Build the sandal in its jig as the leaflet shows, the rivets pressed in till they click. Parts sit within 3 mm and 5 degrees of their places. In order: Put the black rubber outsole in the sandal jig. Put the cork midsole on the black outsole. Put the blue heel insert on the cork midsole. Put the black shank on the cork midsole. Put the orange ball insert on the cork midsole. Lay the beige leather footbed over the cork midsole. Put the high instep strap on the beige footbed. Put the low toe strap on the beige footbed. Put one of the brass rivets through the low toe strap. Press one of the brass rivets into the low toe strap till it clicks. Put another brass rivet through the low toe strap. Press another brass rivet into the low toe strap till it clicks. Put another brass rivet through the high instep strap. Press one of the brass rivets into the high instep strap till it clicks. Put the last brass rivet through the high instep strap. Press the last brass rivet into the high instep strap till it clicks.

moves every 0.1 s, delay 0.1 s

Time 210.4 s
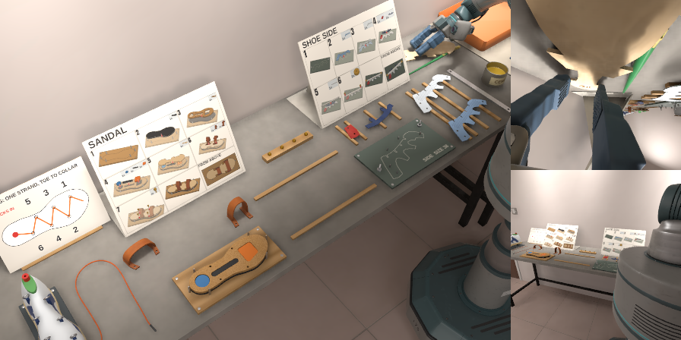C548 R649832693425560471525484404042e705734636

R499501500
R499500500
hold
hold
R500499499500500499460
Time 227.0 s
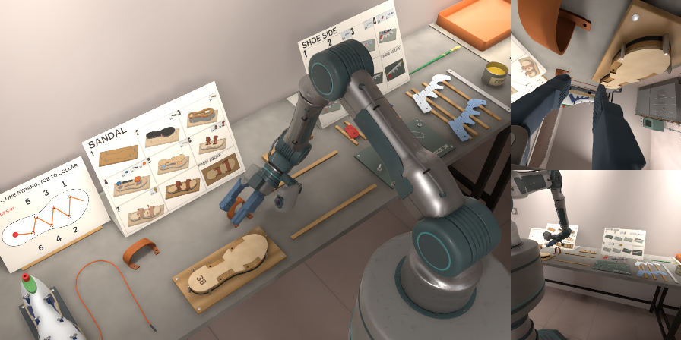C548 R483815487437557448562497422041e544690489

R511497543
R509497532502500501500
R506498521501500501500
R503498510
hold
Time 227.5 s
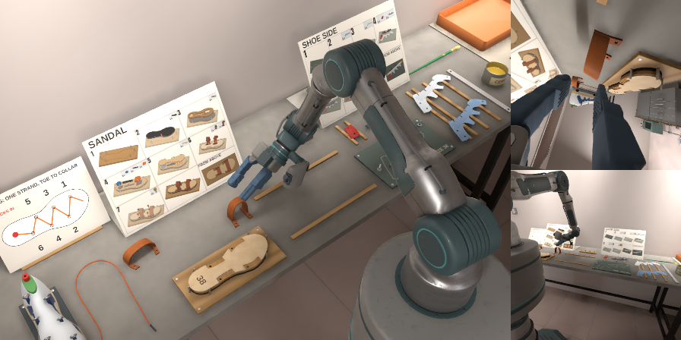C548 R488814505436557449562500421041e552694496

hold
hold
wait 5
R500499499
hold
hold
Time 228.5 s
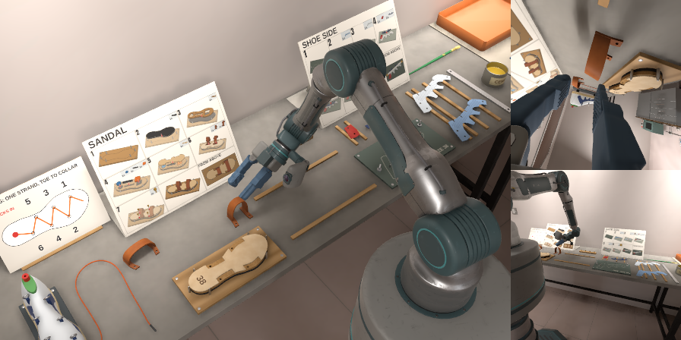C548 R487814505435557450562500421041e552694496

hold
R497504495501501500500
R493510491
R492516490500501500500
R494519492
R497517496500501501500
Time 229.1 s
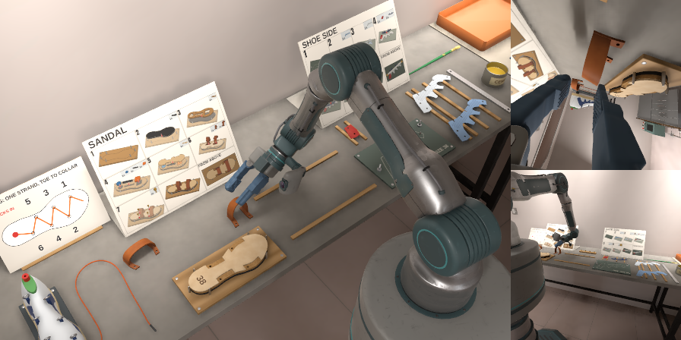C548 R485819503435558451561501421041e549697496

R499513498
R500506500
R500501501
R500498502
hold
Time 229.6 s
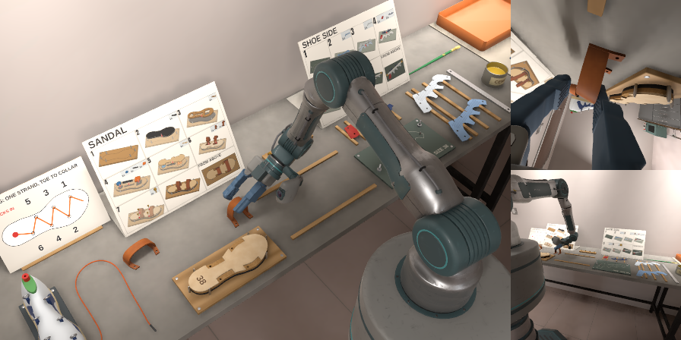C548 R483825502434557451560501420041e547703497

hold
R501499499500500500460
R501499499500500500460
R501499499500500500460
R501498499501500500470
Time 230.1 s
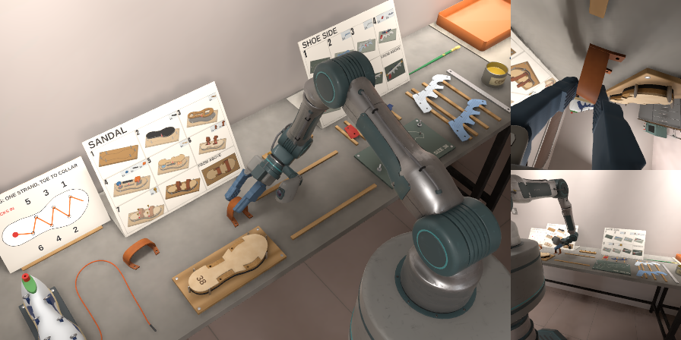C548 R483825502434557451560501420027e547703497

hold
R501498500500500500500
hold
hold
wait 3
R501486499
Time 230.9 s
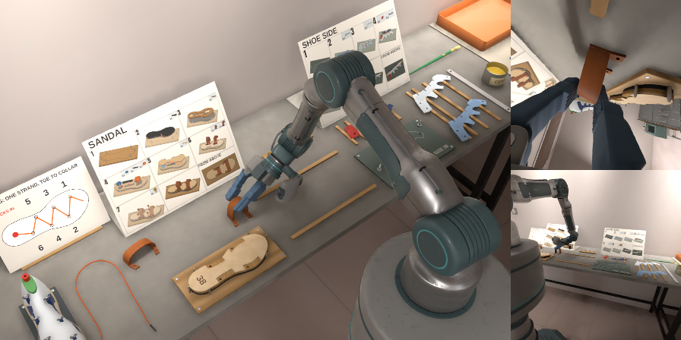C548 R483825503434558451560501420027e547703497

R500472498500501500500
R499460494500504500500
R498457490500509500500
R496467485500513500500
R495483482500516501500
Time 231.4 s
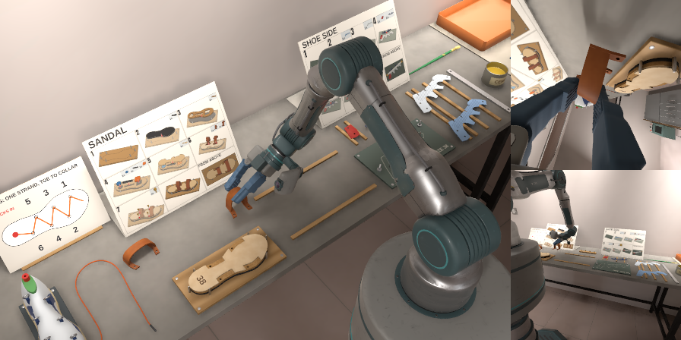C548 R482810501431558457554501416027e549688492

R494493482499518501500
R495495482499519500500
R496496481500519500500
R496496480500519500500
R495495481500519500500
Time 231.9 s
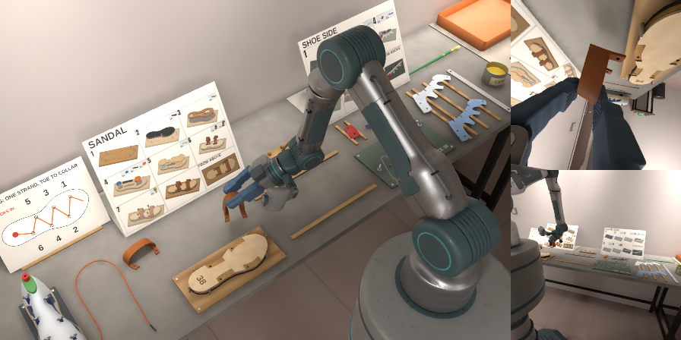C548 R479805491420558482523501403027e546677482

R495495482500519500500
R496496482500519501500
R497496482501519501500
R497495482501519500500
R497495482500519500500
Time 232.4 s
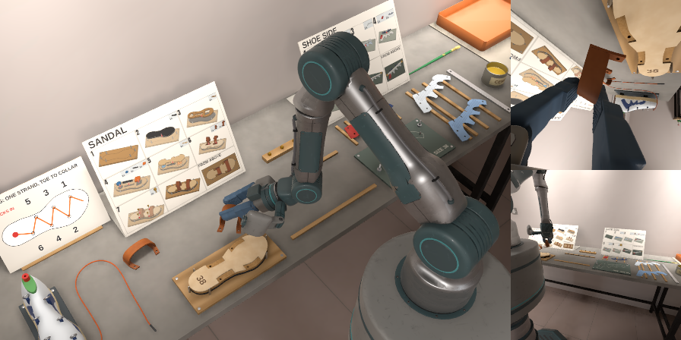C548 R476804481419557511487500401027e535672468

R497495482500519500500
R497496483501519500500
R497495482501519500500
R497495482501519501500
R498495482500519501500
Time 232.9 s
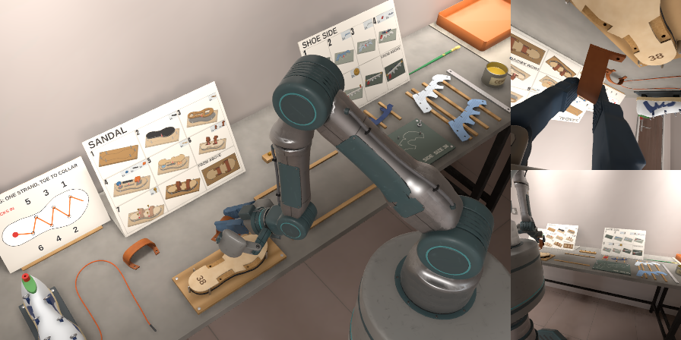C548 R474802471428558538454501411027e522670446

R498496482500520500500
R497499482501519500500
R497504482501518500500
R499517485500515500500
R500528489500511500500
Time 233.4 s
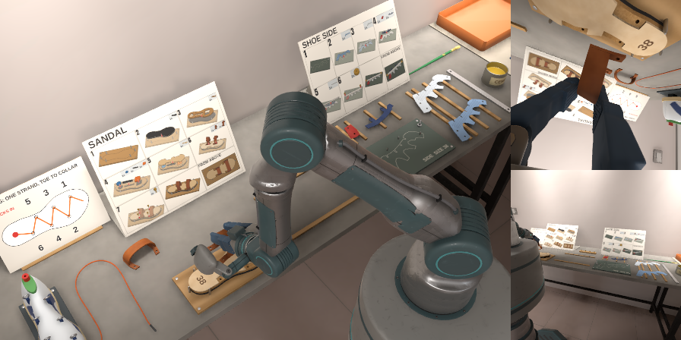C548 R472802462445557561426501433027e515670421

R500529494
R501521497500502501500
R502510499
R501502499500500500500
hold
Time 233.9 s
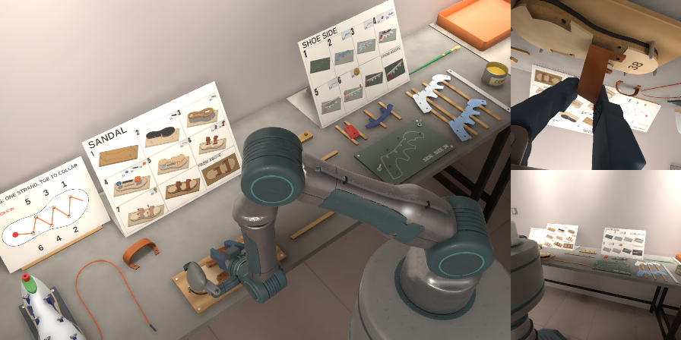C548 R471814458452557566419500441027e507683415

hold
hold
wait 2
R501500501497500501500
R501501503495500501500
R500501504494499501500
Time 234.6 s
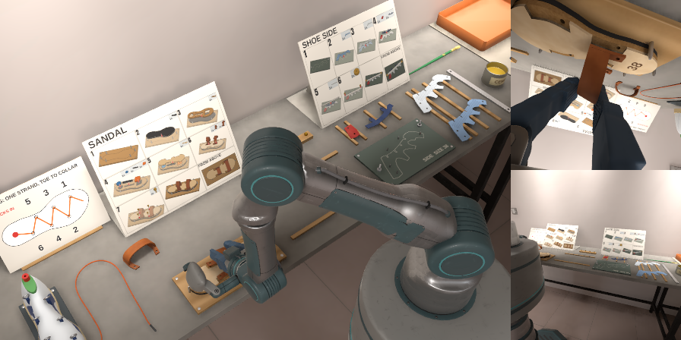C548 R471815458451558565419499441027e507682416

R499501503493499501500
R500500502493499501500
R501500502495500501500
R501503501
R501505500
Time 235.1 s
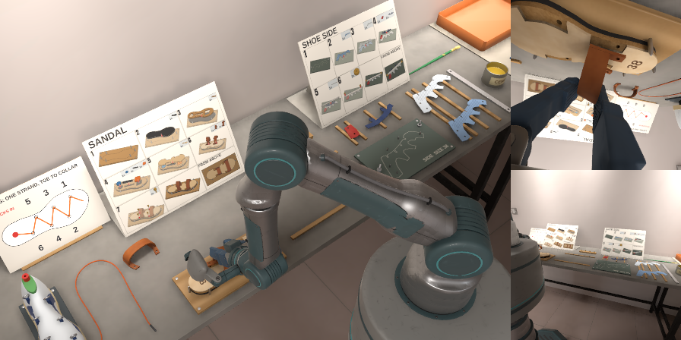C548 R471816460450564558420491441027e509680422

R502503499
R504500499
R504499498502500500500
R502500497505500499500
R500500497506500499500
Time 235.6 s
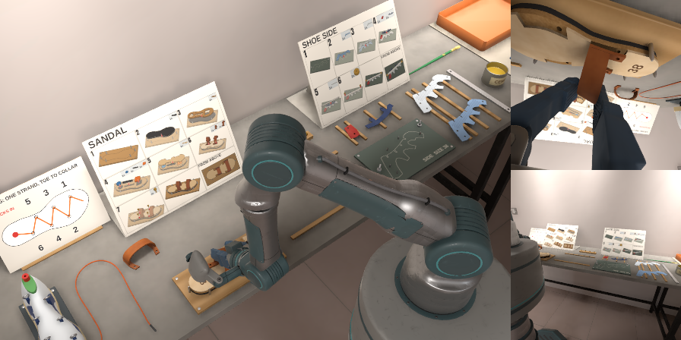C548 R471818460450564558420491441027e508682422

R500500497506500499500
R500500498505500499500
R500500498503500500500
R500499499502500500500
R501500499502500500500
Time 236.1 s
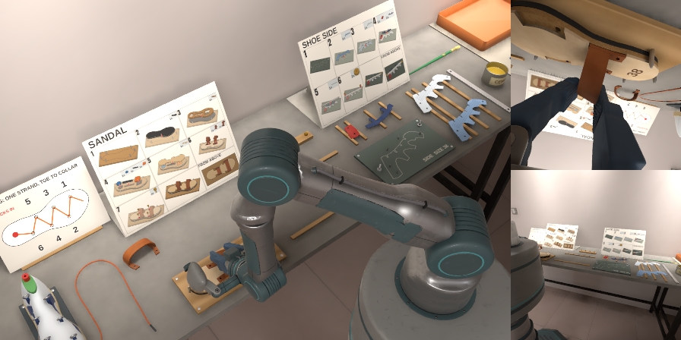C548 R471818459451559564420498440027e505686417

hold
R501499499501500500500
hold
hold
R501499499500500500510
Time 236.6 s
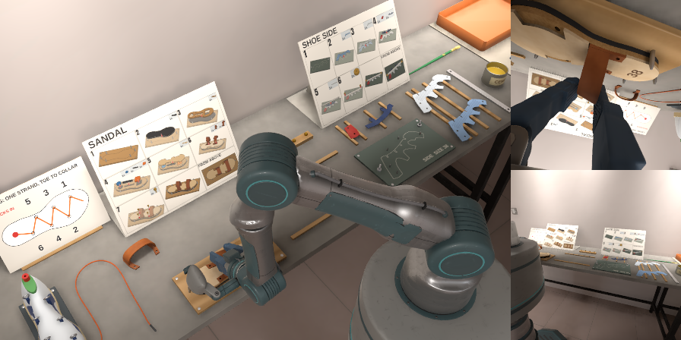C548 R471819459451558566420500440027e505687416

R501499499500500500508
hold
R501499500
hold
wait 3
R500488498
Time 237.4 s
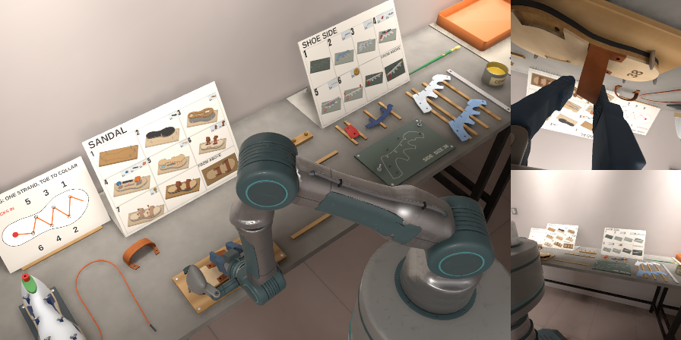C548 R471819459451558566420500440035e505687416

R498478498500499500507
R493474500500494500500
R487477503500488500500
R483487505500484500500
R480498504500482500500
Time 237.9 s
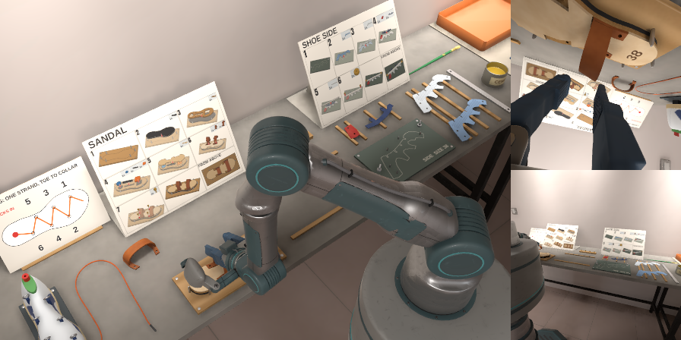C548 R467809459446558561426500433042e510678419

R480504503499481500500
R480504503499481500500
R481504504500481500500
R481504503500481501500
R481504503499481501500
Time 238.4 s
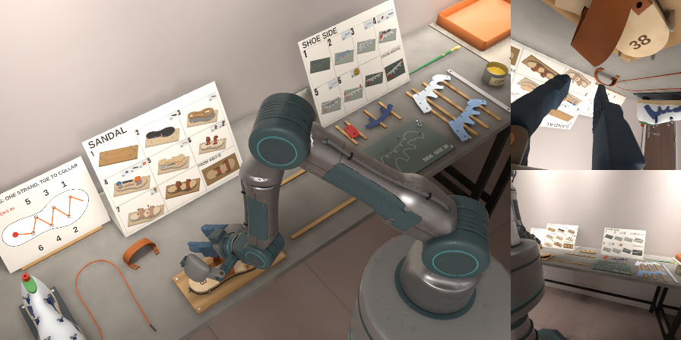C548 R456811462429558539452501412042e511679434

R481504503499481500500
R481504503499481500500
R481504503499481501500
R482504504500481501500
R482504504500481500500
